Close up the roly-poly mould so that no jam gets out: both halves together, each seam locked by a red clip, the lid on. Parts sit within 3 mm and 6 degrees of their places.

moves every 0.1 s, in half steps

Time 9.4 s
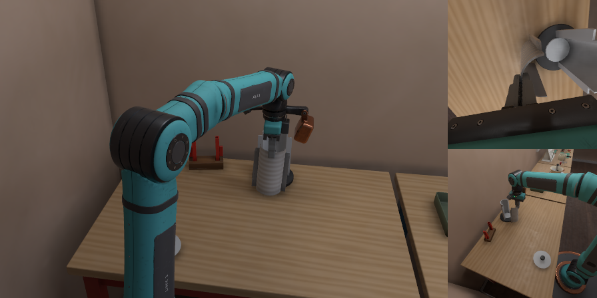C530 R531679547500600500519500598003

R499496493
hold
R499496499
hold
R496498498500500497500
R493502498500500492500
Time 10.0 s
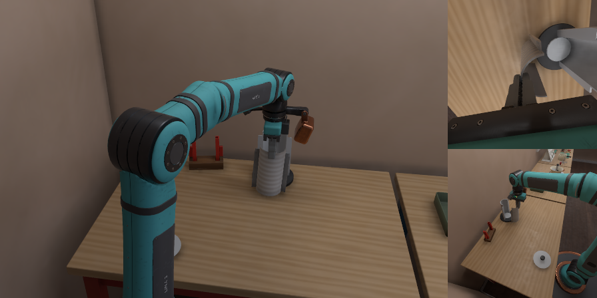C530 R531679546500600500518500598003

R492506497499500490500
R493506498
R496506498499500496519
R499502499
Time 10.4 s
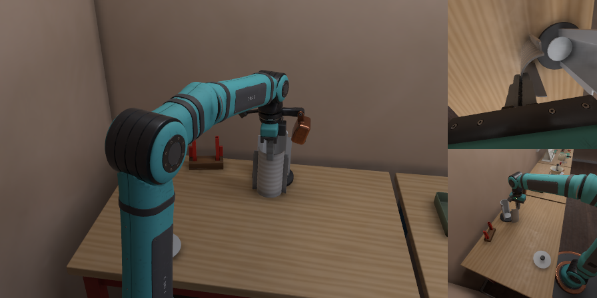C530 R530681546504600499518500598011

hold
hold
R499502499501502501500
R497510497501504504500
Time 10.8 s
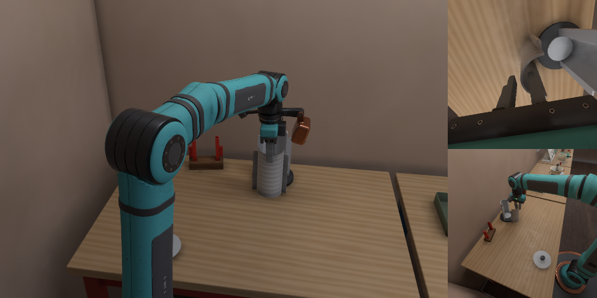C530 R530681546505600499519500598022

R496518498503506506500
R496524498501506507500
R496520498501506507500
R497512500
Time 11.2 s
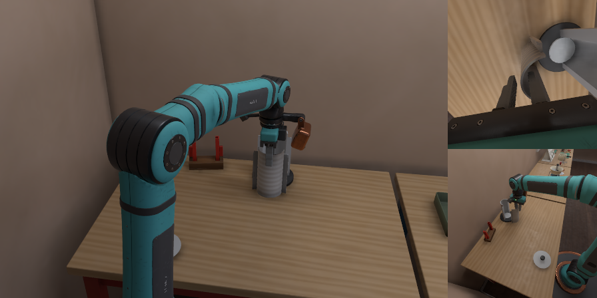C530 R529685546501600500522500598022

hold
hold
R499498499500500500478
hold
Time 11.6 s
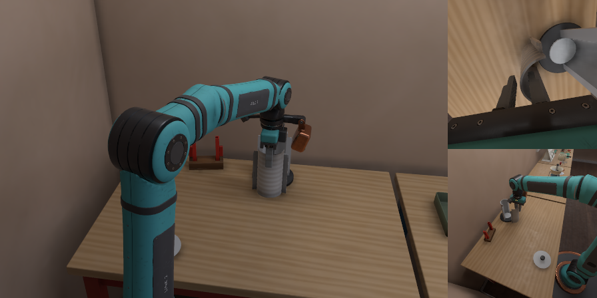C530 R529686546500600500523500597014

hold
hold
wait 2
R499486499
R500472503500498500500
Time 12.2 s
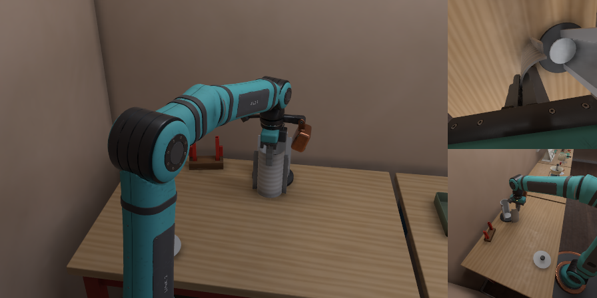C530 R529685546500600500523500597004

R507450519500496500500
R513440540500490500500
R521456566500488500500
R525482581500488500500
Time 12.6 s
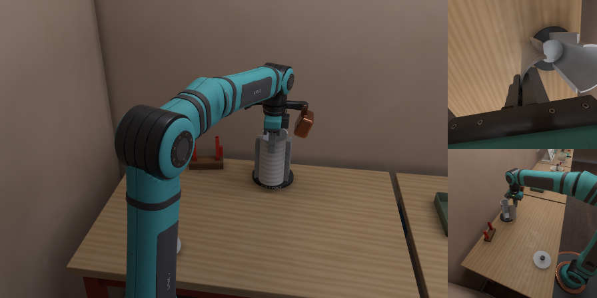C530 R531678552500600499518501598004

R520506573500492500500
R513512554
R504508527501498499500
R501502510
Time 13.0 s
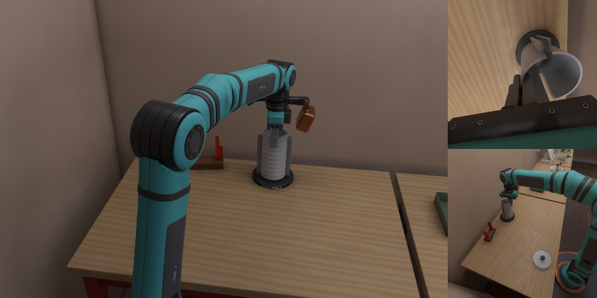C530 R534679562500600499515501599004

hold
hold
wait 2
R498502504
R500508508
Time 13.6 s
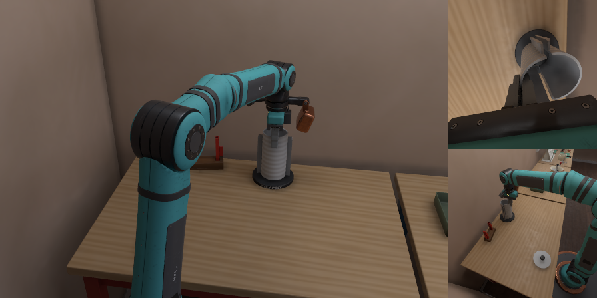C530 R534680563500600500515500599004

R500510511
R500508508
R500502506
R500500503
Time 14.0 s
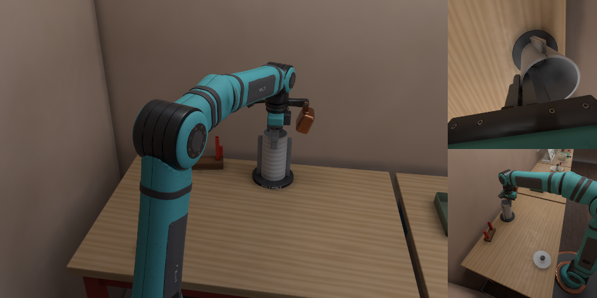C530 R535682565500600500515500599004

R499500501
R497500500500500500526
hold
hold
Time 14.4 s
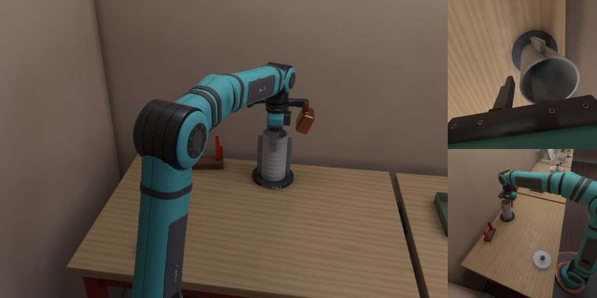C530 R534682565500600500515500599030

hold
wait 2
R499484499500500500515
R499464499
R497428500
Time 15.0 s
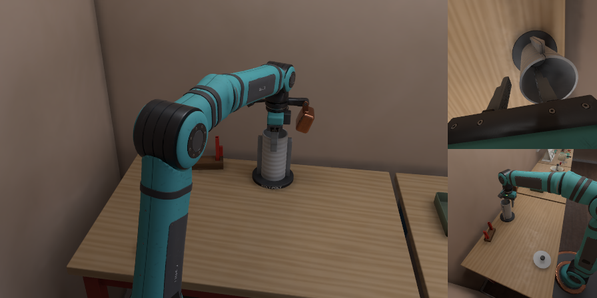C530 R534680565500600499515501599045

R491400503501498499500
R469390511
R442400523502496496500
R404434539500494494500
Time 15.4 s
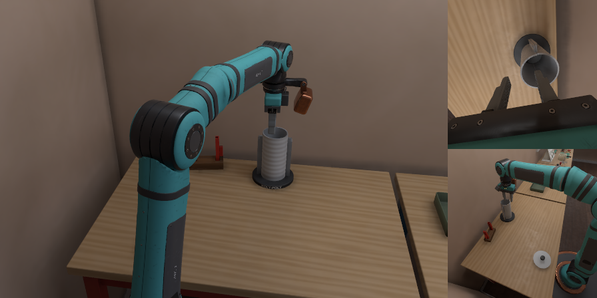C530 R531664567501600500514500599045

R377470551500490492500
R360508557500490492500
R356530558500490492500
R357548556499490493500
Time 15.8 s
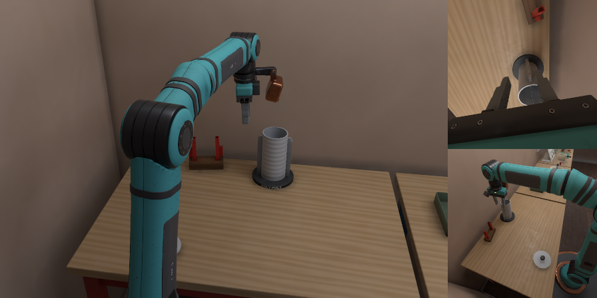C530 R509662576506600500508499600045

R357558556499490493500
R360566557500490494500
R363570554502490493500
R375568548502490493500
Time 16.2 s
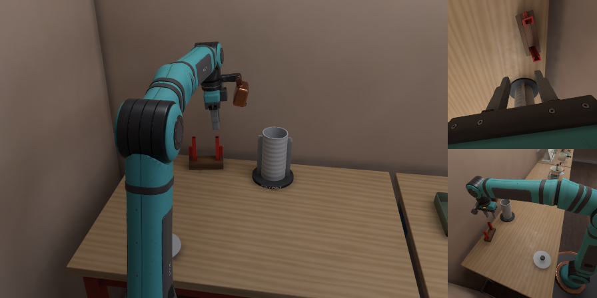C530 R489672584510599500503500600045

R390564544500492494500
R416552534500494497500
R443536524500496497500
R470518509
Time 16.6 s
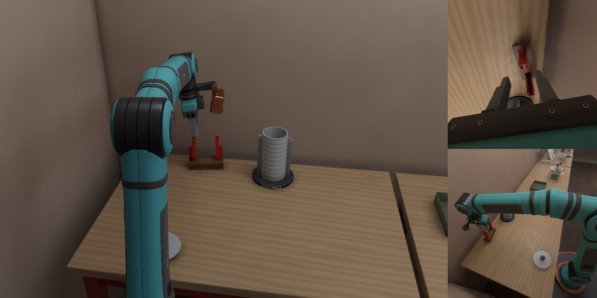C530 R470683592514599500498500600045

hold
hold
R501496499
hold
hold
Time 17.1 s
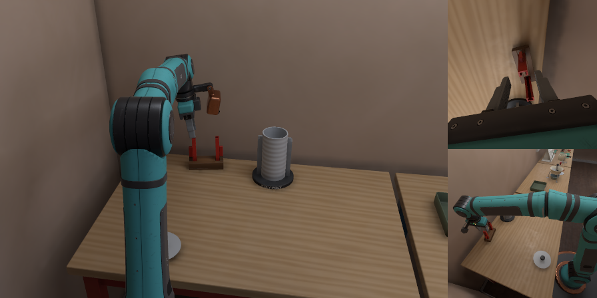C530 R468684592514599500498500600045

hold
hold
R503496497
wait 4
R501514499
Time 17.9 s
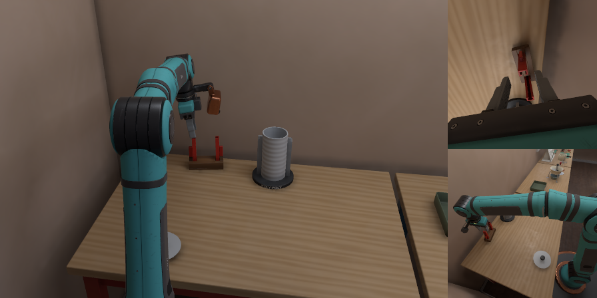C530 R469684592514599500498500600045

R500532500
R500548500
R500548500
R500534497
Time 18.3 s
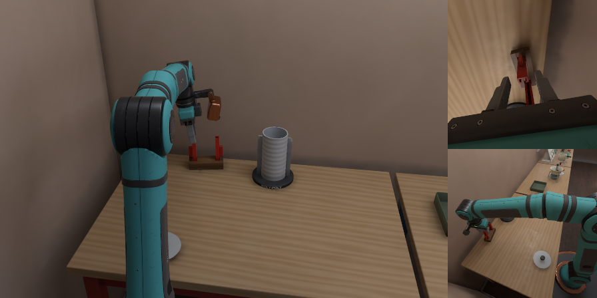C530 R469689593514599500498500600045

hold
hold
R501498499501500501460
R501496499501500501460
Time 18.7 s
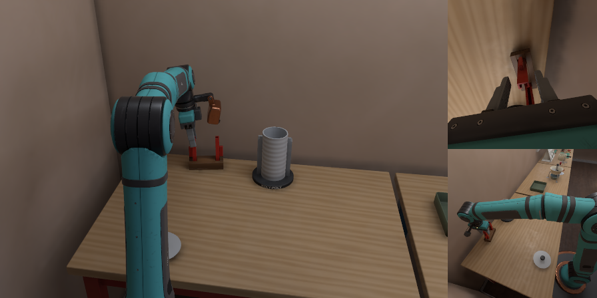C530 R469693593514599500498500600045

R501496499500500500460
R500496497500500500500
hold
hold
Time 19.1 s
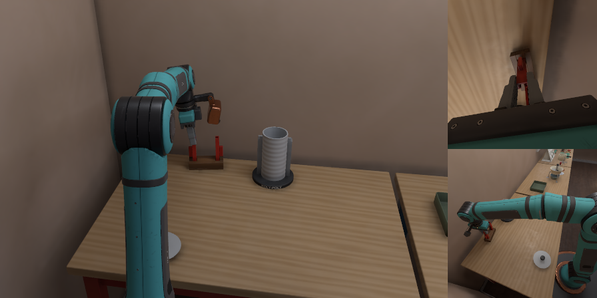C530 R469693593514599500498500600018

hold
R501482499
R501462499
R506424497
R511392495500502500500
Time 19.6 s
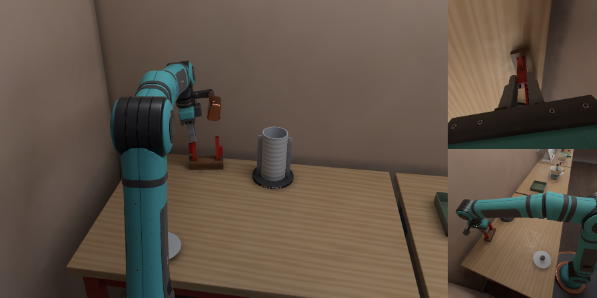C530 R469688593514599500498500600018

R531364489500504500500
R554356481500506500500
R584362472500508500500
R610376464500510500500
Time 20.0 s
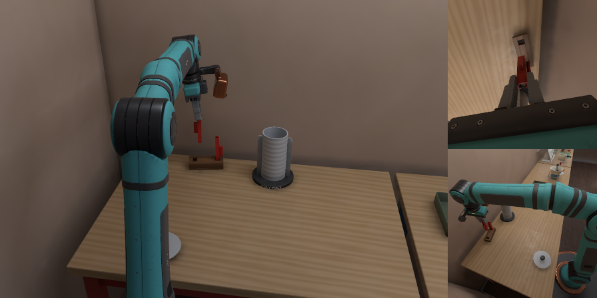C530 R476666591514599500501500600018

R628396457500512500500
R640414455500514500500
R648436452499514499500
R652454451499516499500
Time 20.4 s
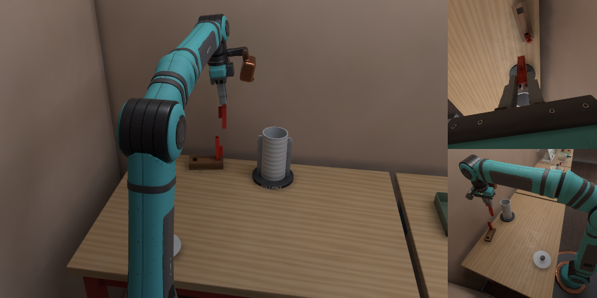C530 R498650584513599499508500600018

R647480454499514499500
R632504459499514499500
R593524469
R553534483
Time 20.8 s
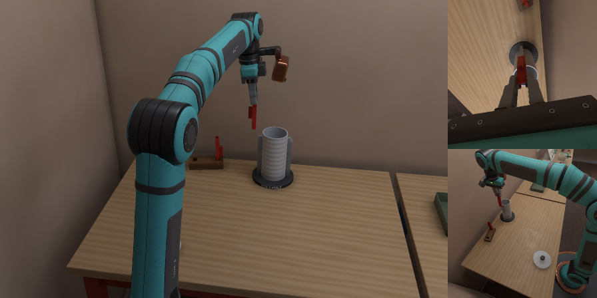C530 R521649577513599497516500599018

R517526492
hold
hold
hold
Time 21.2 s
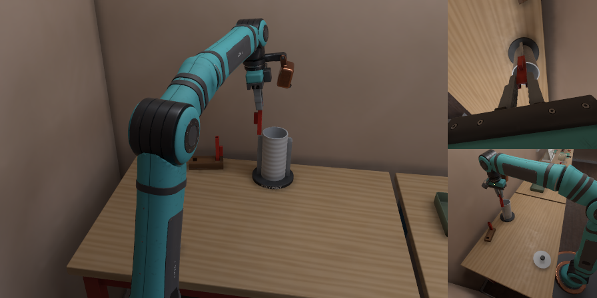C530 R523652576514599497516501599018

hold
hold
R499498499
R497498500
hold
hold
R497498497
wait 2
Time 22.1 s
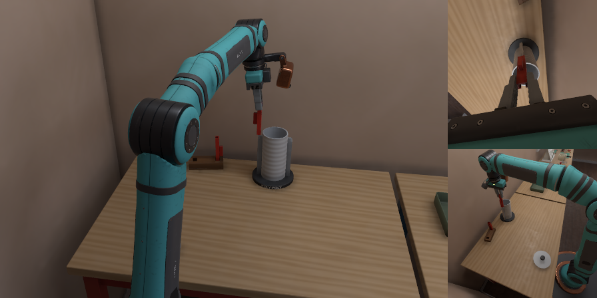C530 R523653576514599497516501599018

R500502497
R501508499
R501512499
R499514499
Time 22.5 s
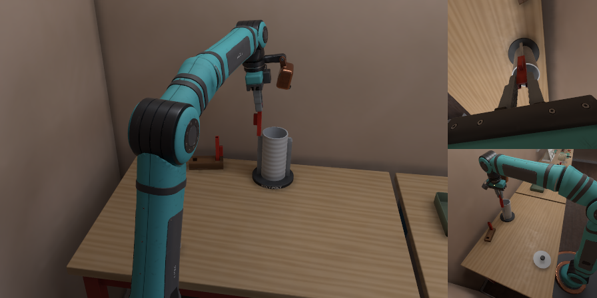C530 R523654576514599497516501599018

R499516499
R499516499
hold
R499504499
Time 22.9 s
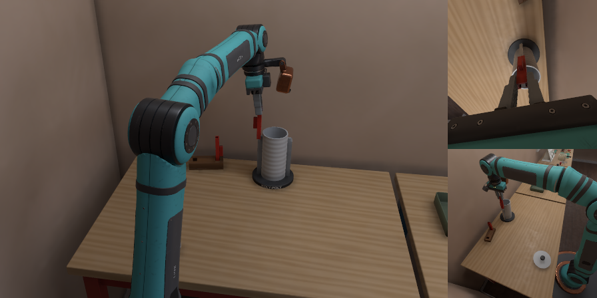C530 R523657576514599497516501599018

hold
hold
R500512497
R500526497
R500554497
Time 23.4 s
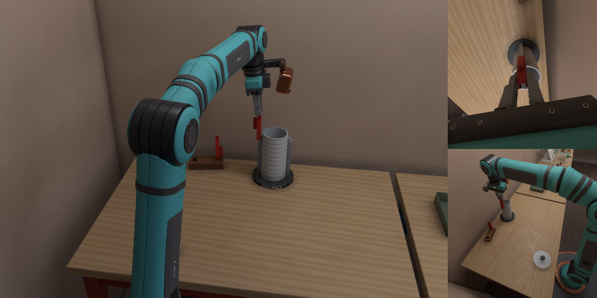C530 R523658576514599498516500599018

R499580499
R499598499
R499604499
R499606499
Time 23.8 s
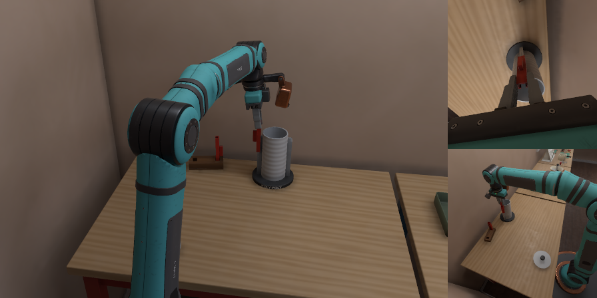C530 R523671576514599497516500599018

R500606497
R500598497
R500586497
R499568499
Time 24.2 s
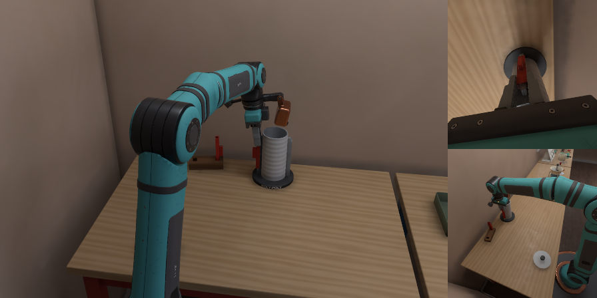C530 R523686576514599497516500599018

R499550499
R499532499
hold
R500510497
R500506497
hold
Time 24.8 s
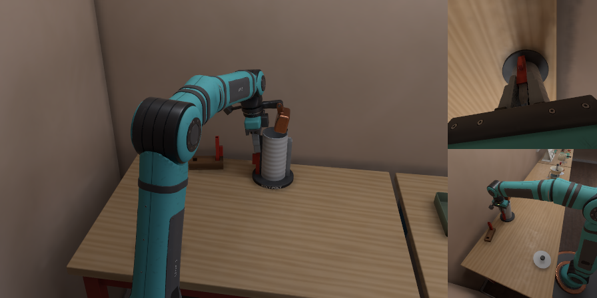C530 R523691576514599498516500599018

hold
R499506499500500500516
hold
hold
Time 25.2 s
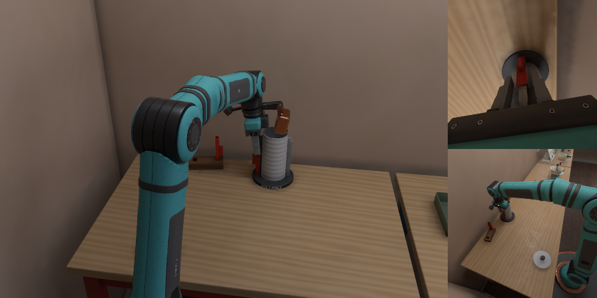C530 R523692577514599497516500599034

hold
R499494496500500500511
R500484497
R499470499
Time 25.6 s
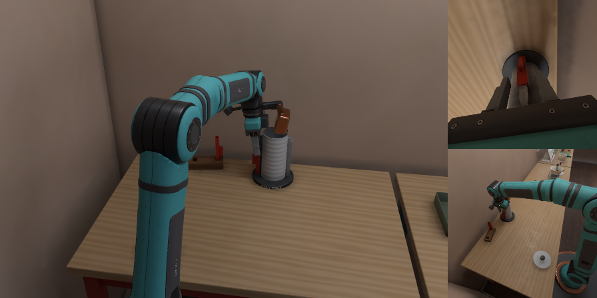C530 R523691576514599497516500599045

R490448504
R474432511500498503500
R441436528501492507500
R409452543500486511500
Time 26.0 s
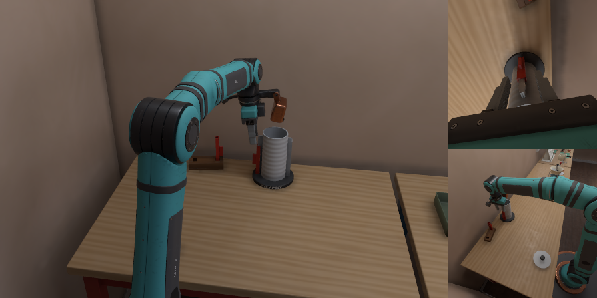C530 R519682578513599498515501599045

R383478557501480516500
R373496564501480516500
R380512560503480514500
R396522550503484514500
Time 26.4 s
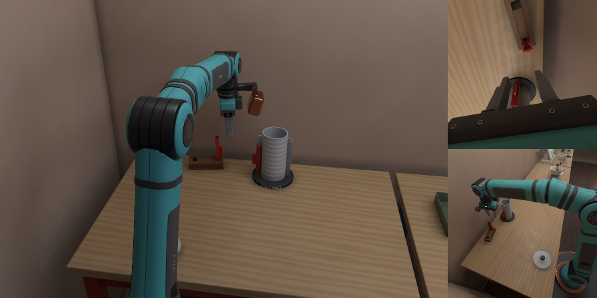C530 R500680588505600499504501600045

R426524535503488511500
R451524522
R477516511
R489508503501498501500
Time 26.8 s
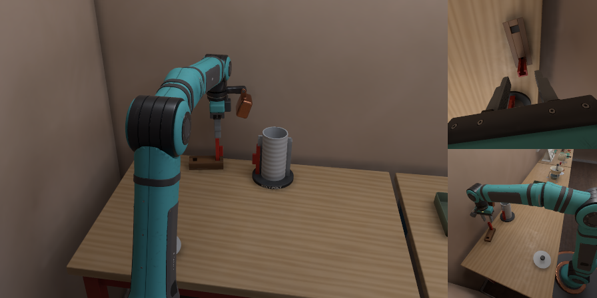C530 R489685593500600500499500600045

hold
R500498497
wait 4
R501496499
hold
hold
